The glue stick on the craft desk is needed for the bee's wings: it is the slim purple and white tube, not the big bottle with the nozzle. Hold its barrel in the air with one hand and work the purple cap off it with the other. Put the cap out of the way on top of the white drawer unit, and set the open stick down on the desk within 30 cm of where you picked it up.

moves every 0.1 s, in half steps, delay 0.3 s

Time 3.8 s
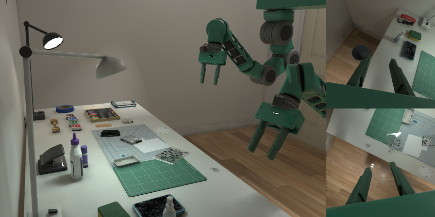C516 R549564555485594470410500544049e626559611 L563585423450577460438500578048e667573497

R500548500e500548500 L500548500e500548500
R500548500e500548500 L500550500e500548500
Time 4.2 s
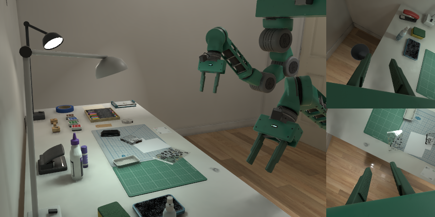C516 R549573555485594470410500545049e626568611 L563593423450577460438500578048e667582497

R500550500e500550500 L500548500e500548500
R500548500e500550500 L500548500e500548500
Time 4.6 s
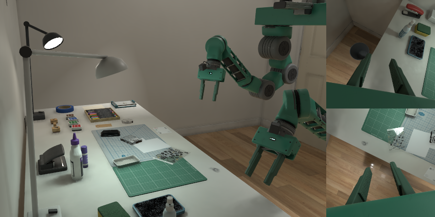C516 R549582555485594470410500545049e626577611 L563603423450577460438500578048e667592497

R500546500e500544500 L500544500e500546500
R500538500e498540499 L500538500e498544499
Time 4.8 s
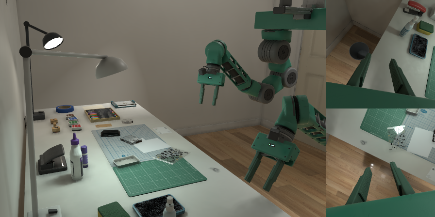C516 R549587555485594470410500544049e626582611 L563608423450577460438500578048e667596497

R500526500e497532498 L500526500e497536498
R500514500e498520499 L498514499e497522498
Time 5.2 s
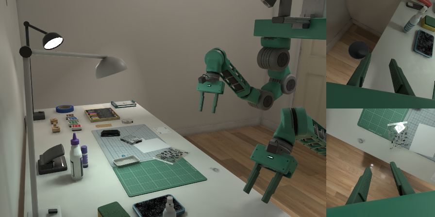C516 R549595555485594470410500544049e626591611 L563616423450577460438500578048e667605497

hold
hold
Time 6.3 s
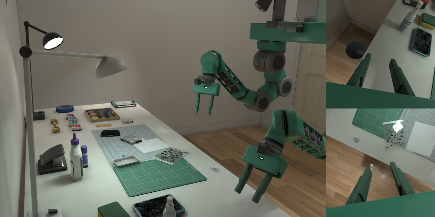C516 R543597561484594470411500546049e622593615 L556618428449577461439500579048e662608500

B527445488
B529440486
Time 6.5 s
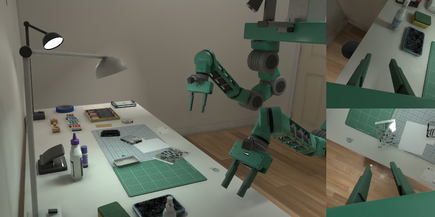C516 R536597569484594470412500547049e616593621 L547618436449577461440500580048e654608506

B529437485
B530434485
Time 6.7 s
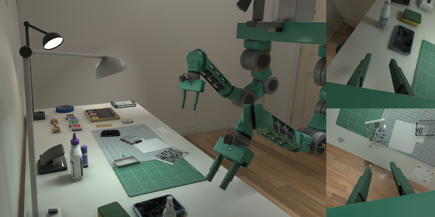C516 R527597579484594470412500548049e608593629 L536618445448577462441500581048e645608513

B531434485
B532434485
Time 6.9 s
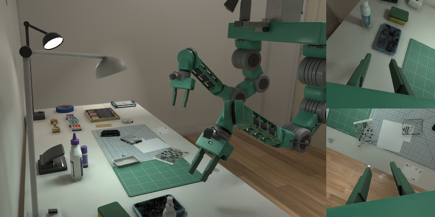C516 R517597591483594471413500550049e599593639 L523618457447577463443500582048e633608522

B531435485
B530436486
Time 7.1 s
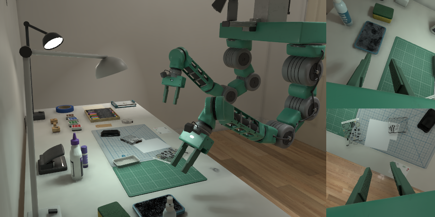C516 R506597604482594471414500552049e590593650 L509618471447577464445500583048e621608533

B528440486
B527443487
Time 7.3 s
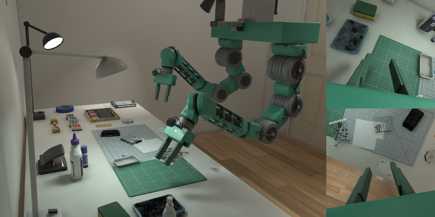C516 R495597617481594471416500554049e580593662 L495618484446577466446500584048e609608544

B525449488
B522454490
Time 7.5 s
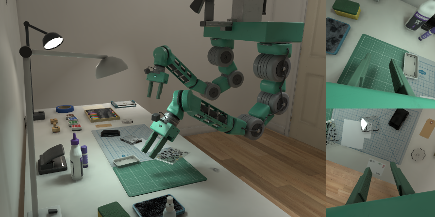C516 R485597631481594472417500555049e571593673 L483618497445577467448500585048e597608555

B519461491
B515468493
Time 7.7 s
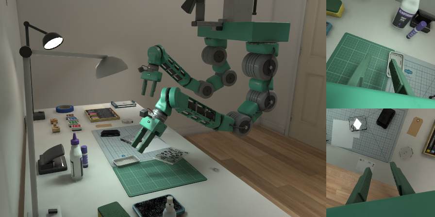C516 R477597642480594472418500557049e563593684 L472618509444577468450500586048e587608565

B512476494
B508484496
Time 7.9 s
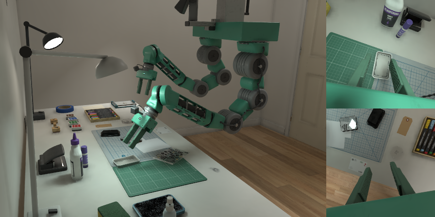C516 R470597651480594472419500558049e556593692 L463618518444577468451500587048e579608573

B504492498
hold
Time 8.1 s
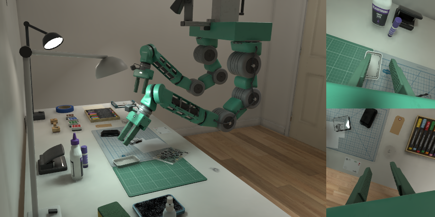C516 R465597658480594473419500559049e552593699 L457618525444577469452500588048e573608579

hold
hold
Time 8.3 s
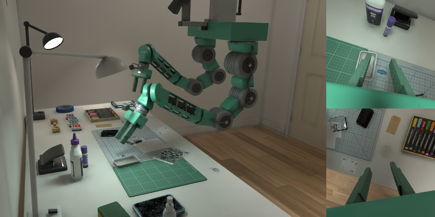C516 R463597661480594473419500559049e549593702 L454618528443577469452500588048e570608582

hold
hold
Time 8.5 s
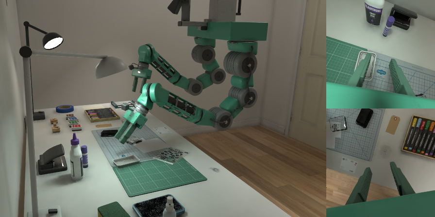C516 R464597661480594473419500559049e549593703 L455618528444577469452500588048e569608583

hold
hold
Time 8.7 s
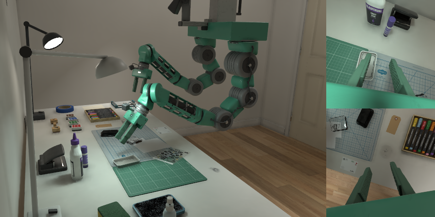C516 R464597661480594473419500559049e549593702 L455618527443577469452500588048e569608583

L469520488
L440538476
L418552468
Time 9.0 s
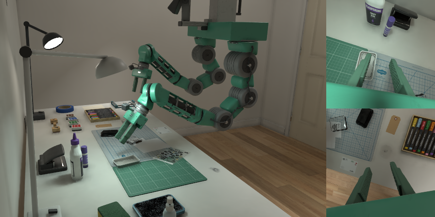C516 R464597661480594473419500559049e549593702 L455618528443577469452500588048e569608583

L416548467
L427548470
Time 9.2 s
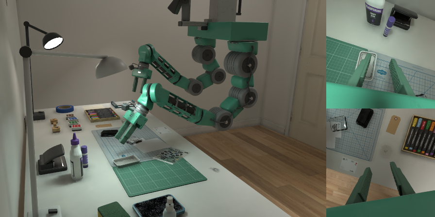C516 R464597661480594473420500559049e549593703 L452620527444577470452500588048e566607581

L437540476
L461524485
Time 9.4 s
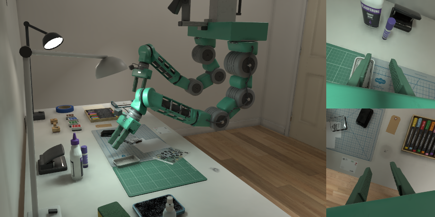C516 R463597661479594473420500559049e549593703 L444625523444577470452500588048e560606579

L482510494
hold
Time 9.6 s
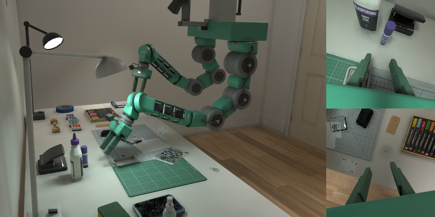C516 R464597661479594473420500559049e549593703 L438628521444577470452500588048e557605578

hold
hold
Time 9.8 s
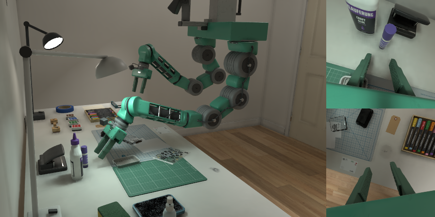C516 R463597661479594473420500559049e549593703 L433631519444577469452500588048e553604576

L474508487
L451520474500502500500
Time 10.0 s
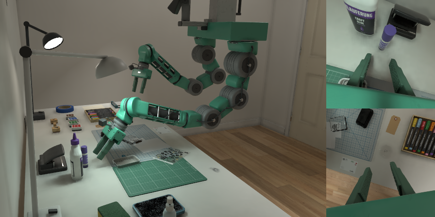C516 R464597661480594473420500559049e549593703 L434632519444577469452500588048e554604576

L441524468
L447520471499502502483
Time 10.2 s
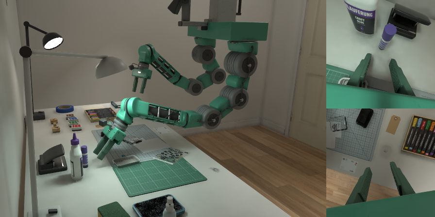C516 R464597661480594473420500559049e549593703 L433632519444577469452500588048e554604576

L461516479
L471514485500500500500
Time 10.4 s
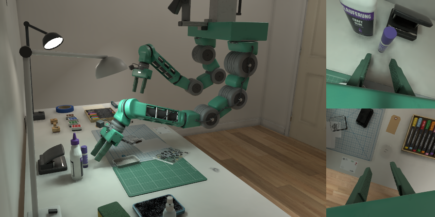C516 R464597661480594473420500559049e549593703 L428634516443577470453500588048e548600573

L483506492
hold
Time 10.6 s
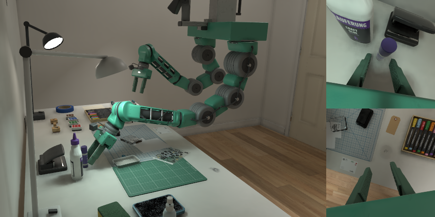C516 R463597661479594473420500559049e549593703 L424635514443577470453500588048e546599572

hold
L502502501500500500480
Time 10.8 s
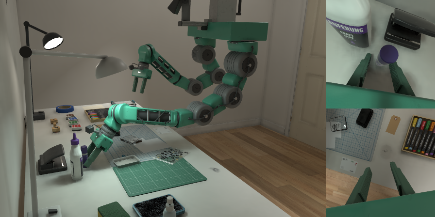C516 R464597661480594473420500559049e549593703 L421637512443577470453500588046e542596570

hold
L498500499
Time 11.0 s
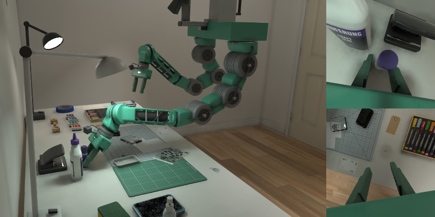C516 R463597661480594473420500559049e549593703 L420637512443577470453500588034e542596570

hold
hold
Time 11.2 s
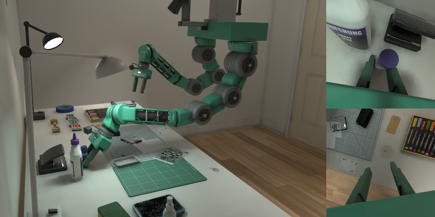C516 R464597661480594473420500559049e549593703 L420637512443577470453500588026e542596570

hold
L502496501
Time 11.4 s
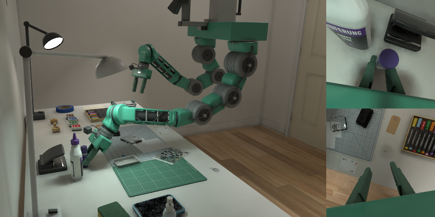C516 R464597661480594473420500559049e549593703 L420637512443577470453500588023e542596570

L512476507
L526456516500502500500
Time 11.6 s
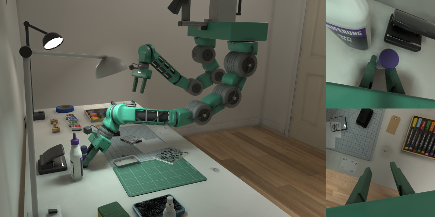C516 R464597661480594473420500559049e549593703 L420637512443577470453500588023e542596570

L550444530500512497500
L572448542501524493500
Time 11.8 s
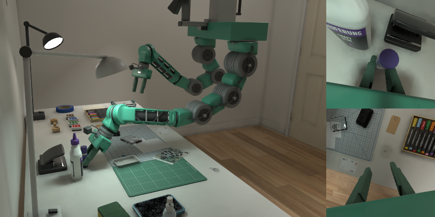C516 R464597661480594473419500559049e549593703 L420637512443577470453500588023e542596570

L587456551502536491500
L591464556503540490500
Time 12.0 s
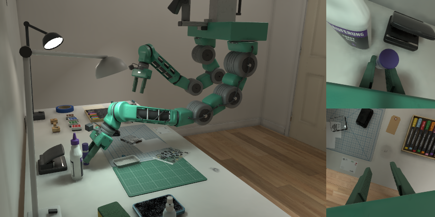C516 R464597661480594473419500559049e549593703 L423632514443576470454500589023e546598572

L592470558503542490500
R498498496500498500500 L589472558503542490500
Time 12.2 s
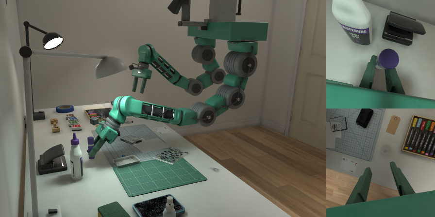C516 R463597661480594473419500559049e549593703 L428628517442577473459501591023e549600573

R488492480499488502500 L588472560503544490500
R478484460497476500500 L581474562502544491500
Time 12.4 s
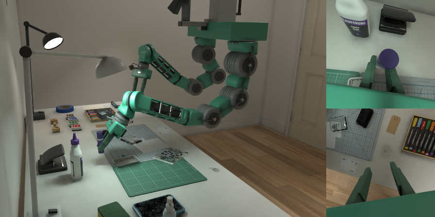C516 R464597661480594473419500559049e549593703 L439623523442580483475502597023e558603575

R469480445496470502500 L564474564502544491500
R468478441496468502500 L549476567502544491500
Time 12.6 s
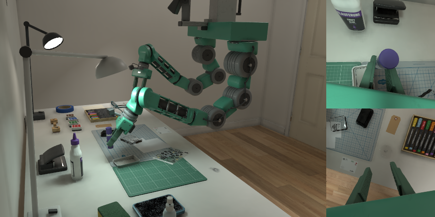C516 R464597661480594473419500559049e549593702 L446621528442581490485502599023e560604576

R469480442496468502500 L530478572499546492500
R469478445494468501500 L514482575498544493500
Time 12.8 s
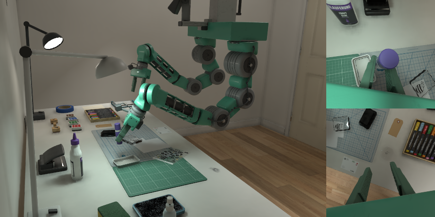C516 R462596658482594471415500553049e546592701 L454619533443582498499502600023e565605578

R469478445494468501500 L495484580499544494500
R468478444496466502500 L484486584499544494500
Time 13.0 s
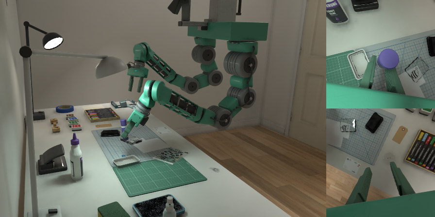C516 R459594652485593468410501544049e541589699 L459616540446584506513501599023e567605578

R469480442496468502500 L475486583498544496500
R471478444496468502500 L475486583497544498500
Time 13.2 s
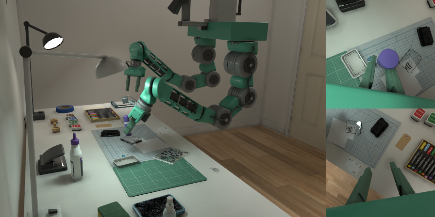C516 R456592647488593465406501534049e536587697 L461614547449585513527502596023e567604579

R471480446494468501500 L475486583497544498500
R471478446494468501500 L475486583500542497500
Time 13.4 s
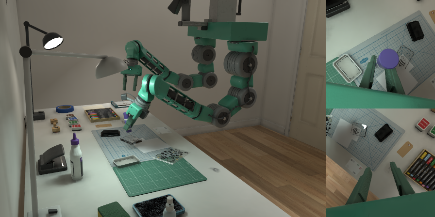C516 R453590641492592463403501523049e531584694 L459613554453586520541502591023e564602579

R471480444494468501500 L475486583500542497500
R472478439496468502500 L475486580498542496500
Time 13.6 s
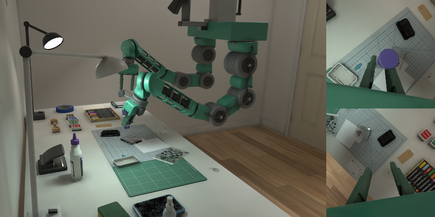C516 R450588636496592461401501513049e526580692 L457612562457587525554502584023e561600580

R476482437496470502500 L477486581497544498500
R479484433496472502500 L477486581497544498500
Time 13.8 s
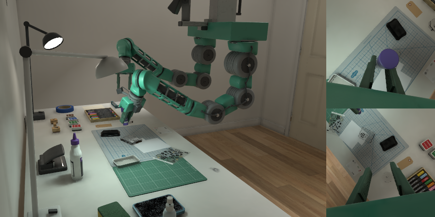C516 R447585629502591459400501499049e519574687 L454610572463588532568502573023e556597581

R490490436496480502500 L478486579497542498500
R501496437 L478486579498542496500
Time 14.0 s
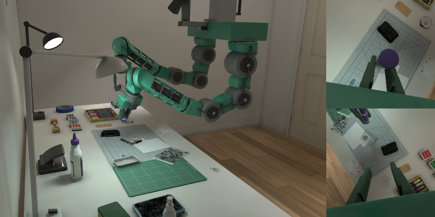C516 R445584625505591458400501491049e517572686 L452609578468588535575502566023e554596581

R508502445499496502500 L478486577498542496500
R510504452 L480486573500540497500
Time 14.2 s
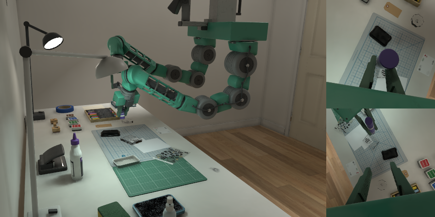C516 R442582617510590458402501479049e511567681 L449608588475589539586502551023e547591583

R505502471 L486490547498526499500
L493496522
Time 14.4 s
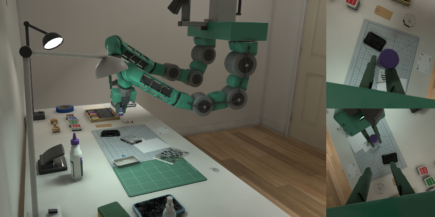C516 R442582612511590458403500477049e511567679 L448607594480589540591501542023e545589584

L500500503500502500500
hold
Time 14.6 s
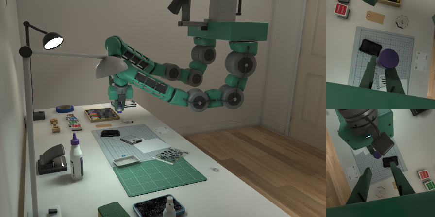C516 R443582607510590458403500476049e510566677 L446605601488590542596500528023e540585586

R500500500
L500500500 B500497501
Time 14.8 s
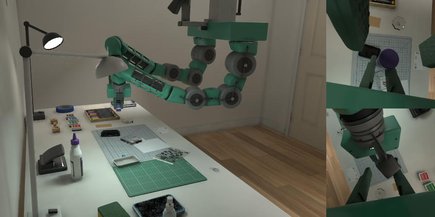C516 R444582606510590458403500476049e510567676 L445605604490590542597500523023e538583587

B501488505
B502475511
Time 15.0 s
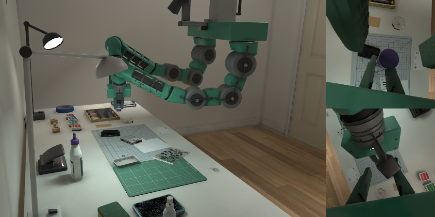C516 R444582606510590458403500476049e510567676 L445605603490590542597500523023e538583587

B504461517
B505449521
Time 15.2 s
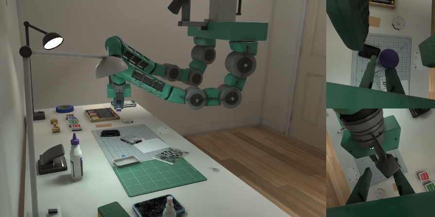C516 R444582606510590458403500476049e510567676 L445605603490590542597500523023e538583587

B506441525
B507436527
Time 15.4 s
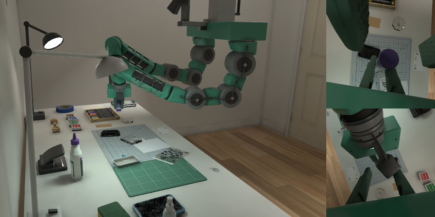C516 R443582607511590458403500475049e509567679 L444605605489590542597500525023e538583590

B507435528
B506437527
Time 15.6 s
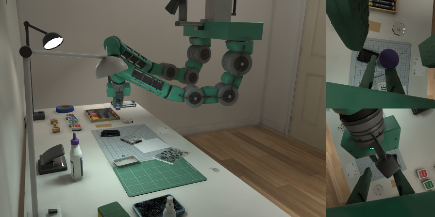C516 R441582614512590458404500472049e504567687 L442605611488590542596500528023e536583599

B506442525
B505450521
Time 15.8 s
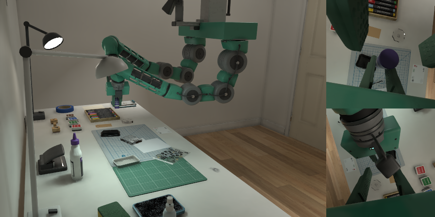C516 R438582621514590459405500468049e499567697 L439605619486590541595500532023e534583610

B504460517
B503473512
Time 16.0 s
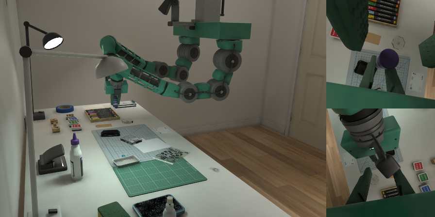C516 R435582628515590459407500464049e492567706 L436605626485590541594500535023e531583621

B501486506
hold
